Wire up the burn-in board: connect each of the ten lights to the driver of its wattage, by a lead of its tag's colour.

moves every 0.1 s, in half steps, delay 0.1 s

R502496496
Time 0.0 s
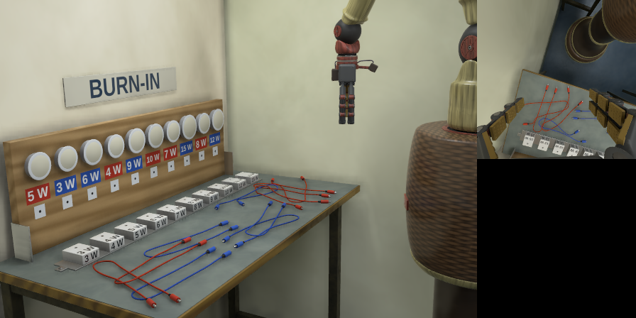C513 R582570681500600499482499402132e615423619

B502501500
B509505500
B518510500
B526515500
B532518500
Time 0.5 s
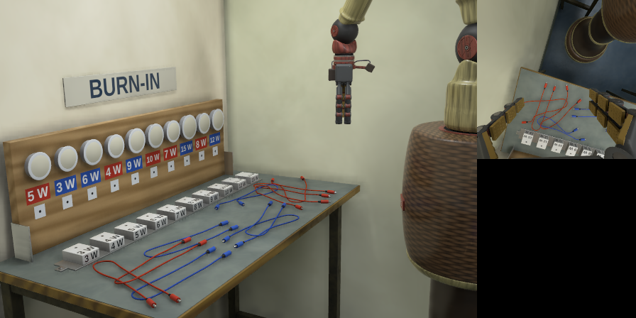C513 R577569680500600499482499402132e611423618

B537521500
B540522501
B540522501
B538521500
B534519500
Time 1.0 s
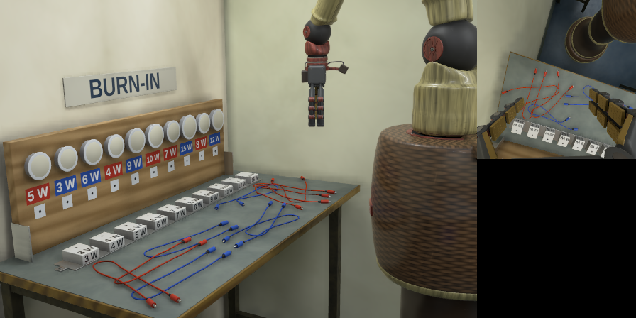C513 R553570671500600499482499402132e587423609

B527516500
B519511500
B510506500
hold
hold
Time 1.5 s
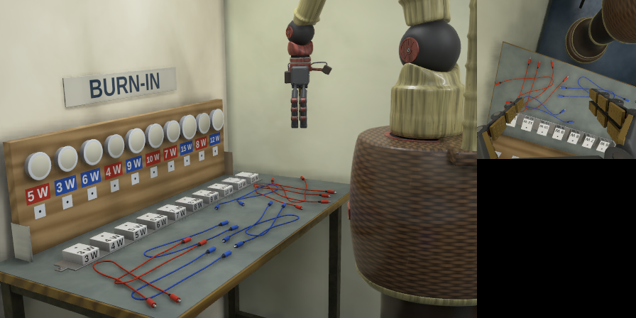C513 R544569668500600499482499402132e578423606

hold
R496498498
hold
hold
hold
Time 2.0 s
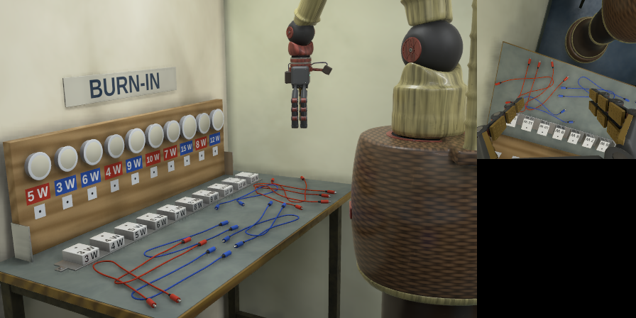C513 R544570668500600499482499402132e578423606

hold
R490504497500500500460
R472514496500498500460
R441534495500486500460
R419548494499468502500
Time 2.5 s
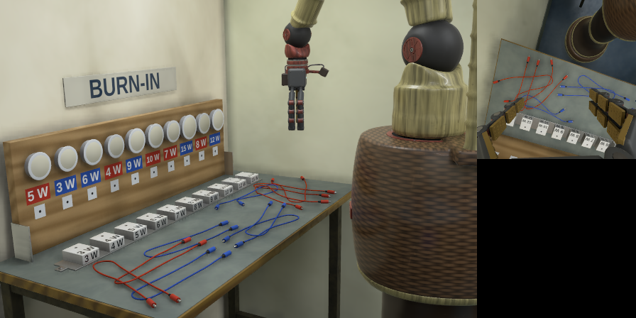C513 R538573668501600499486499401131e574426608

R399562493499442502500
R389566494497418505460
R386568492497406505460
R386566492499402506460
R386568492498402508460
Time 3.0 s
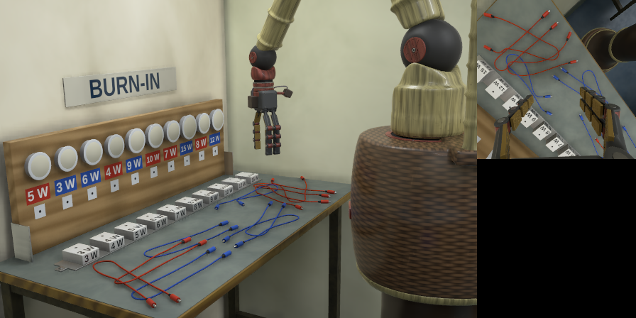C513 R513589667501600496544496410097e559438616

R387568493498402508460
R391574495498406508460
R398576494498412508460
R414578494499434506461
R434574496501460507500
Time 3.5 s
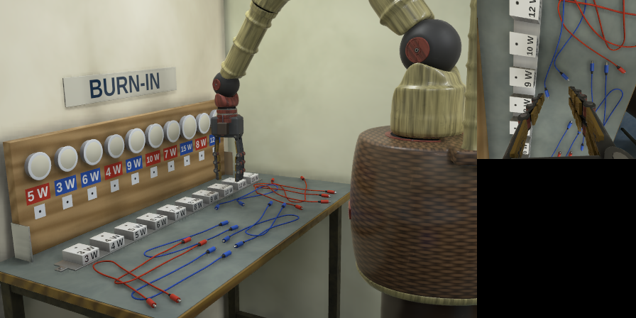C513 R486609666500600493596497471051e539459621

R459562496502482505500
R481546497
R494524499
R501510498
R500500500
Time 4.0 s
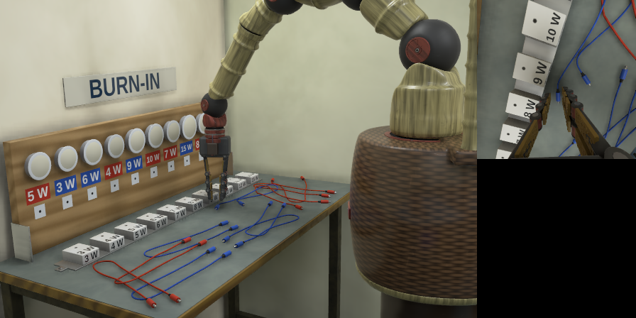C513 R478622665499600493598500483026e531474623

hold
hold
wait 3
R502494496
R503492495500498500500
hold
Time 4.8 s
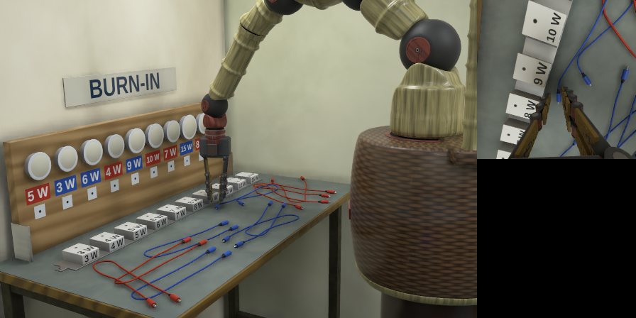C513 R478622665499600493598500482026e531474623

R504494497
hold
hold
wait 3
R504508497500502500493
R507522499
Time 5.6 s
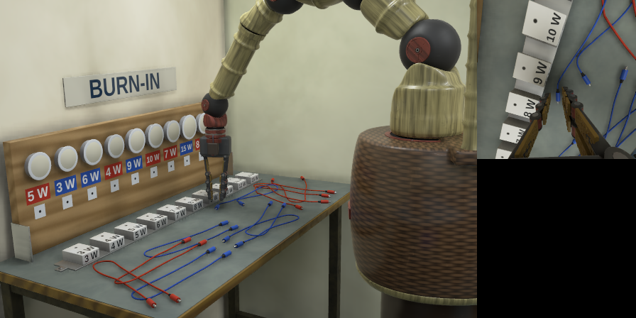C513 R478622665499600493599500483026e531473623

R510530499
R507528499
R504518497
R501508498502500501500
R501500498
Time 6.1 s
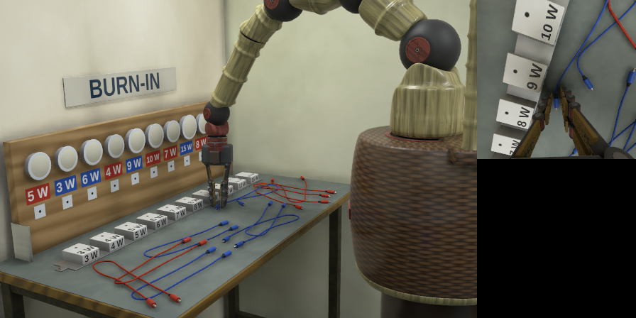C513 R479629665499600493598500482019e530478625

hold
hold
R501502498500500500481
hold
hold
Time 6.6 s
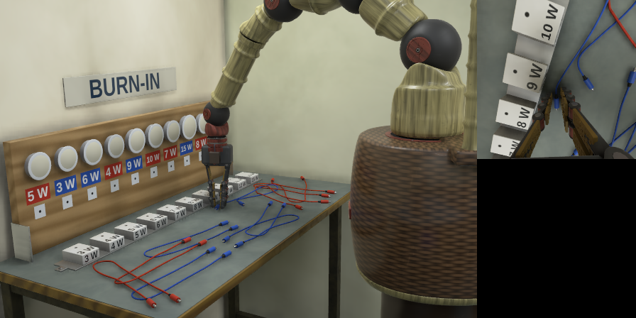C513 R479629665499600494598499482019e530479624

hold
hold
hold
hold
hold
hold
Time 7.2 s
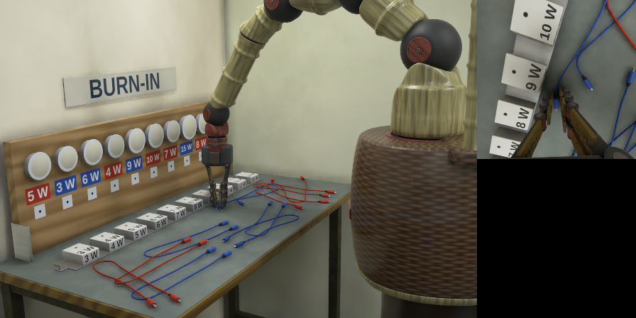C513 R479629665500600493598499482011e530479624

hold
hold
hold
hold
hold
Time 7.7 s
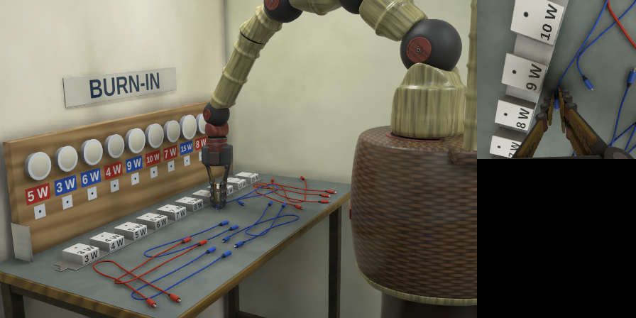C513 R479629665500600493598499482010e530479624

R501482498
R501462498503500499500
R503426504510500494500
R504402509520498488500
R504398525534492480500
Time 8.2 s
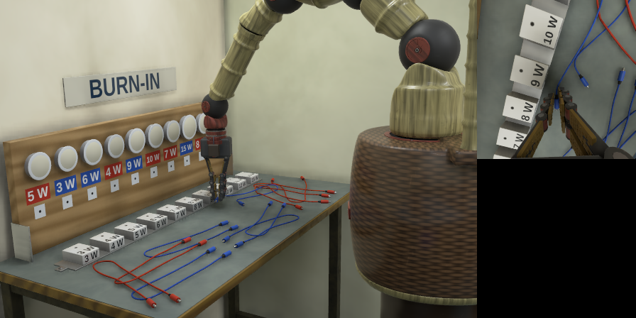C513 R479620666501600498598498482010e531473622

R505414541544486474500
R503436561549484470500
R503454574550482468500
R509474580554480468500
R512484582563478473500
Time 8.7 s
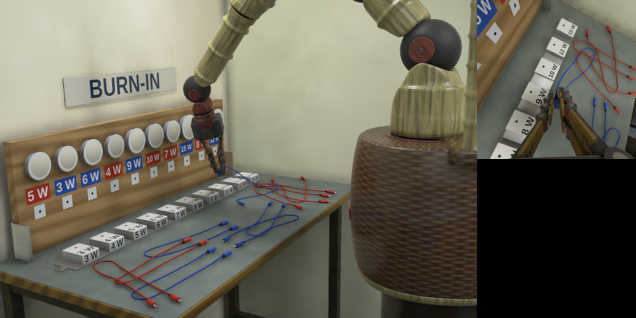C513 R481603682523589540597478492010e526467612

R513492576569474483500
R514496567572470494500
R513498560571468504500
R513502551565466515500
R514504546558464523500
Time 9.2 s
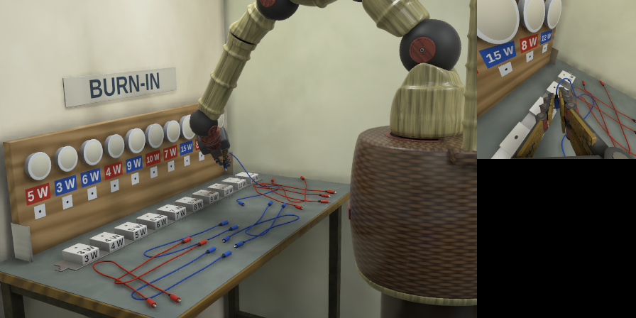C513 R484603700511550586597476502010e527481608

R514510549554460530500
R514512553551456537500
R517520557540460535500
R516528559528466529500
R513534551517478519500
